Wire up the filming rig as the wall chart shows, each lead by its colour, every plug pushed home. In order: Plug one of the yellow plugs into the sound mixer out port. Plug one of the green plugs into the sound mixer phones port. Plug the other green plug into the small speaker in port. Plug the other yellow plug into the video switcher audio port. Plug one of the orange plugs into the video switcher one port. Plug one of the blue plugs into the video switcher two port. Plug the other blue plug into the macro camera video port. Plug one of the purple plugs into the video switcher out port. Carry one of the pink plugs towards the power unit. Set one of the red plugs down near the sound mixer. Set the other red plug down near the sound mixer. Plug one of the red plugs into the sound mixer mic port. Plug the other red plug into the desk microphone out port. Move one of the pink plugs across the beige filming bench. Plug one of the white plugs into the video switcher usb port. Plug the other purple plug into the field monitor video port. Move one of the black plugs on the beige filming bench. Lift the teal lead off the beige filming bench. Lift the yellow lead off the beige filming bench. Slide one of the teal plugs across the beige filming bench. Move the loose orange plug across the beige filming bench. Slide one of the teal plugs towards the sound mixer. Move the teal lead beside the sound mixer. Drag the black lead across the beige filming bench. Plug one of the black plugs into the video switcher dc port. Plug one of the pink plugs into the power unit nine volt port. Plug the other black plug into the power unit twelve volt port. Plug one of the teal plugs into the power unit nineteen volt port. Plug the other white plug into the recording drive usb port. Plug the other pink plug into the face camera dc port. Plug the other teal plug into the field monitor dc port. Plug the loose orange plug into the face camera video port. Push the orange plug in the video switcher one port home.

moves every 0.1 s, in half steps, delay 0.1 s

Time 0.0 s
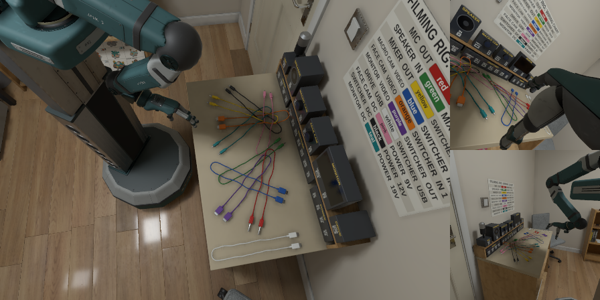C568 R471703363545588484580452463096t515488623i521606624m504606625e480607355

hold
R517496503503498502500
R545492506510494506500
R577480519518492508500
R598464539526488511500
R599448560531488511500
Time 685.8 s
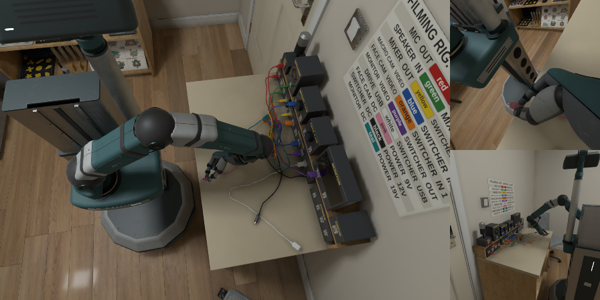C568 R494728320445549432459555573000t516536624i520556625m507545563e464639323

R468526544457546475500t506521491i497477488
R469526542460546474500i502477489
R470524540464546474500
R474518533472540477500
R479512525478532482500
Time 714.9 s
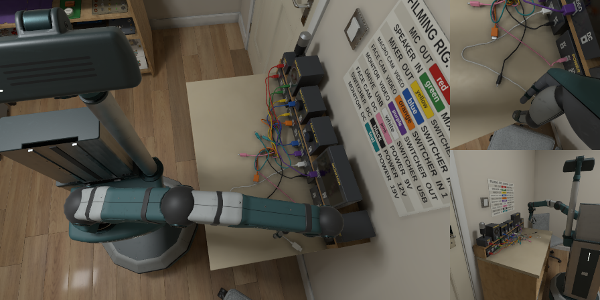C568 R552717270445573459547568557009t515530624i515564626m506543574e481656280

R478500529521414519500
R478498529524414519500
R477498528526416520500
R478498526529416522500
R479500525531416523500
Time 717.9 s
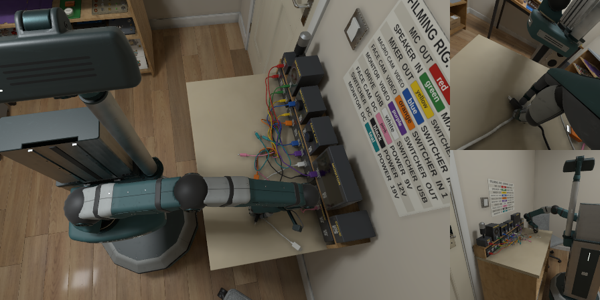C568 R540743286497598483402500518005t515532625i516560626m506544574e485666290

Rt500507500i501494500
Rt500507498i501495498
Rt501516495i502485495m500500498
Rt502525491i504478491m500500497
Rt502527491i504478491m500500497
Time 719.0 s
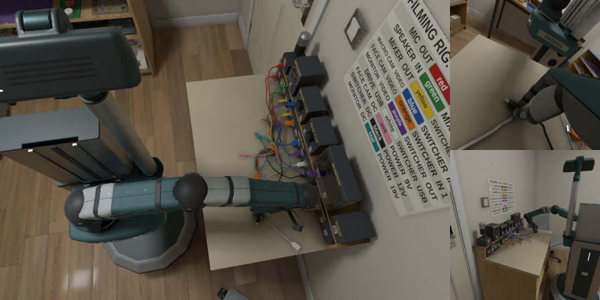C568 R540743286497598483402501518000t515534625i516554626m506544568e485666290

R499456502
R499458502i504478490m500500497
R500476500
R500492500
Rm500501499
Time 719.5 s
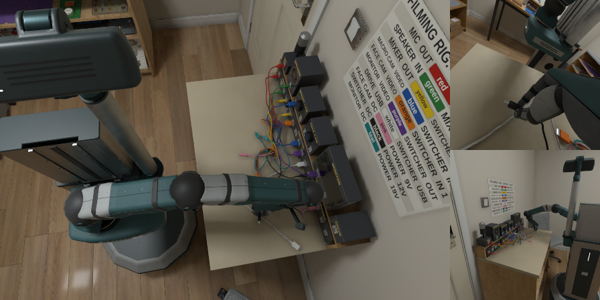C568 R540735287497598483402500518000t513535625i517554626m506544564e484663290

hold
hold
hold
hold
hold
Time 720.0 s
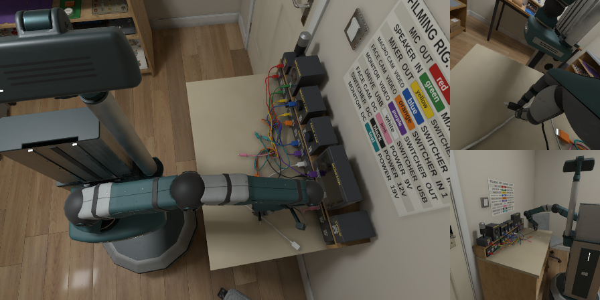C568 R540735287497598483402500518000t512535625i517554626m506545563e484663290

R502492513488514493500
R502486529475528483500
R503478543464544474500t507524491
R506474550458558469500
R508476546459566467500
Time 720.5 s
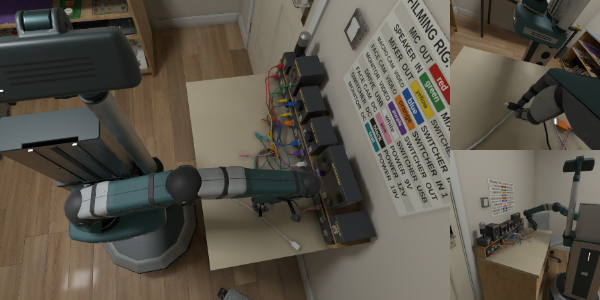C568 R541732291502595468407514535000t512535625i517554626m506545563e481658293

R509480540466570466500
R510484527472572465500
R510486515477574464500
R510488511482576464500
R511488509488578465500
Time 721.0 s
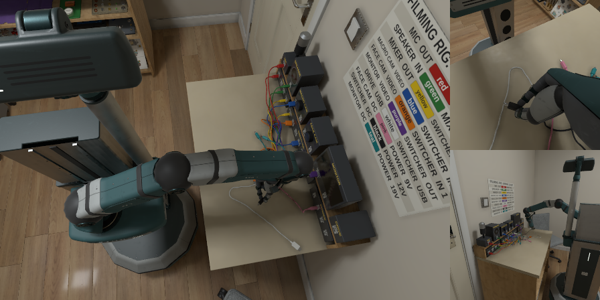C568 R543727300499580440453552571000t512535625i517554626m506545563e475648298

R512488507491578467500
R511488504496578467500
R510488503500578468500t508524491
R509488501505580468500
R510492494509580468500
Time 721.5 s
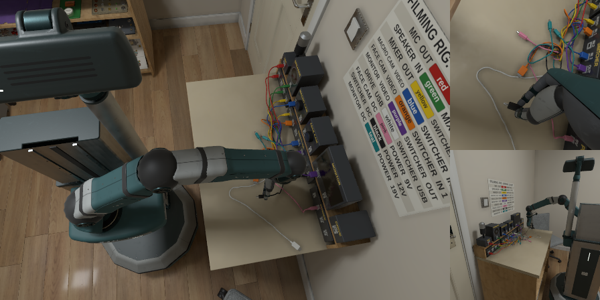C568 R545724302479579443525561575000t512535625i517554626m506545563e468639296

R511496485512578468500
R509498480515576470500
R506500478519576467500
R505500475524576467500
R503500474525574469500
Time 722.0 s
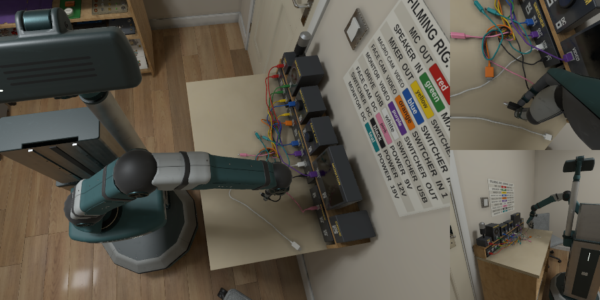C568 R547724300472592472583538541000t513535625i517554626m506545563e459629291

R503506471530574469500
R501512466533572468500
R499518458535572467500
R498524452539570469500t509525491i503479490
R495530449542568469500
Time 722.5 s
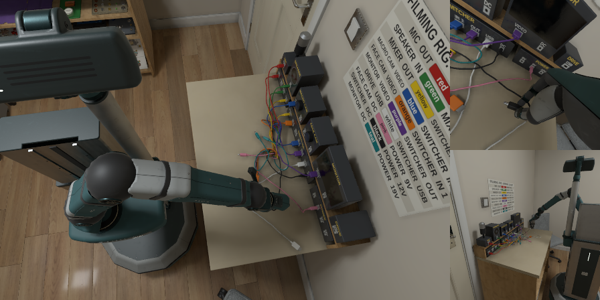C568 R549726294494599513598508484000t513535625i517554626m506545563e450623287

R494536448542564469500
R497548457539554472500
R507562469533542475500
R513562486523526481500t501524491i504479491
R514552499518516485500
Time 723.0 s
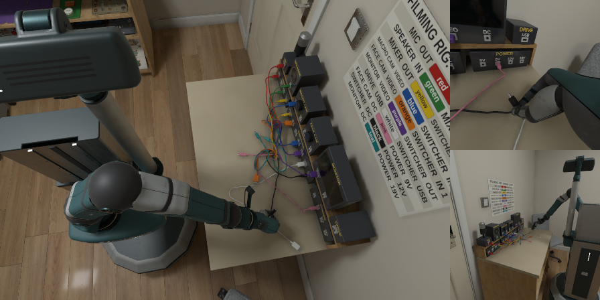C568 R550737284532586540578500438000t521535625i516555626m506545563e454625283

R509534505524520475500
R504522505535526465500t495523491i504477490
R501512505534524462500
R501508505528516468500
R502506504516508481500t494521491
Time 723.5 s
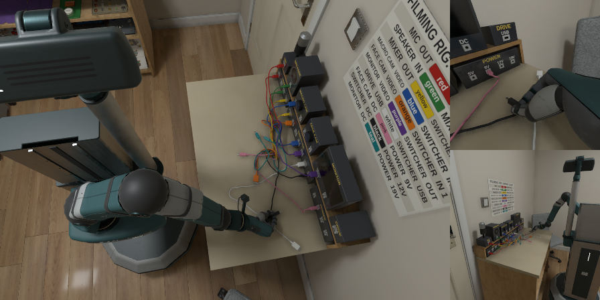C568 R554744285559563550565500424000t522537625i517555626m506545563e464634282

hold
Rt494522491
R500500500
hold
Rt501523491
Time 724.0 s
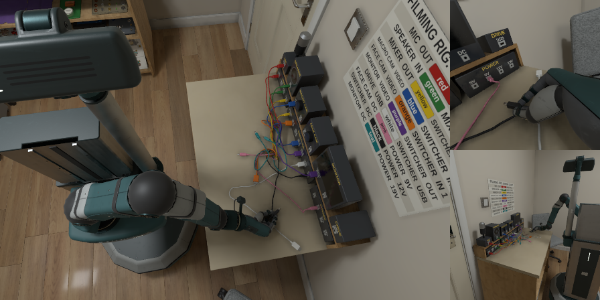C568 R554744286566555552562500421000t517536625i517555626m506545563e467637282

Rt502519493i502482492m500500501
Rt501508497i500495497m500499506
Rt500499499i499504499m500499509
Rt499498500i499506500m500499505
Rt499498500i499505500m500500502
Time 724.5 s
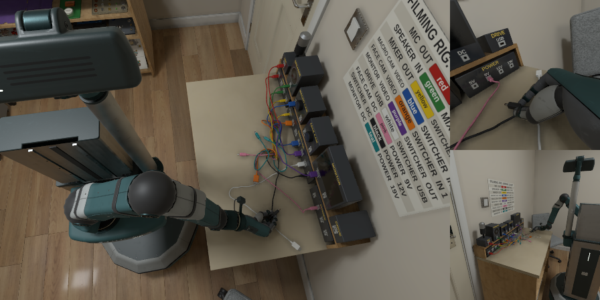C568 R554744286566555552562500421000t516535625i516556625m506544568e467637282

Rt499499500i499504500m500500502
Ri500501500
Rm500500502
Rm500500502
hold
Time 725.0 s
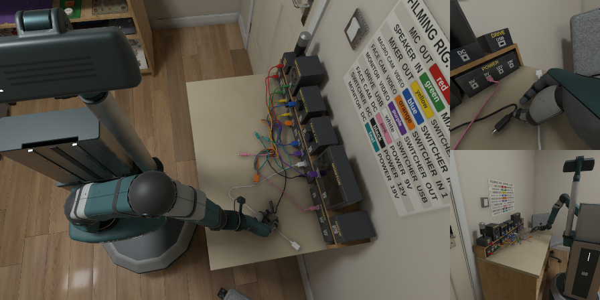C568 R554744286566555552562500421004t515533625i516561625m506544573e467637282

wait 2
Rt500505500i500495500
hold
Rt500505500i501494500
Rt500505500i501494500
Rt500505500i501494500
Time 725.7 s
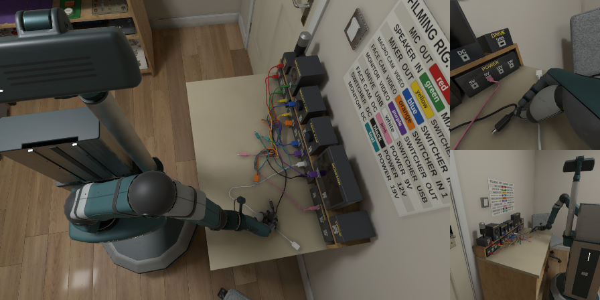C568 R554744286566555552562500421000t515537625i516556626m506544574e467637282

Rt500505500i501494499
Rt500506499i501494498
Rt500506499
Ri500497499
Rt501509497i501491497m500500499
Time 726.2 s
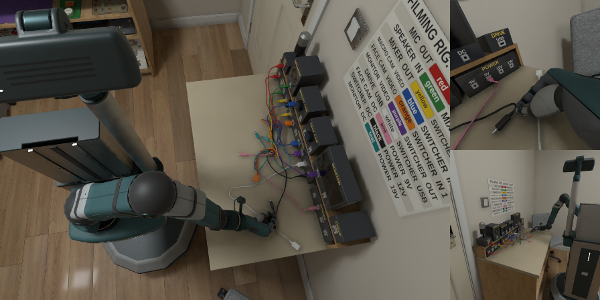C568 R554744286566555552562500421000t515541625i517552626m506544574e467637282

R498494499t502518492i503481492m500500497
R495476497t503526487i505473487
R492460493500502500500t503525488m500500497
R492456493m500500497
R493464496m500500497
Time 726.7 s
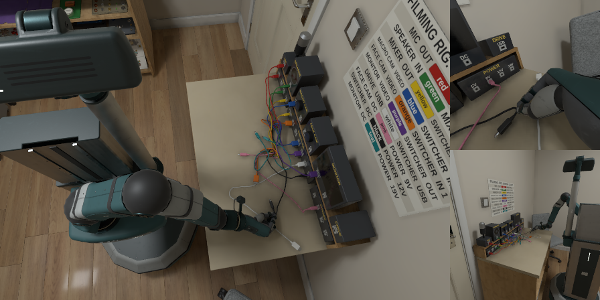C568 R553740285566555552562500421000t514543624i517551626m506544571e464633282

Rt504519491i504479490m500500497
R498494499t503512495i502487495m500500497
Rt502505498i502494498m500500497
Rt501502498i501498499m500500497
R499490502497498501500t501501498i501499499
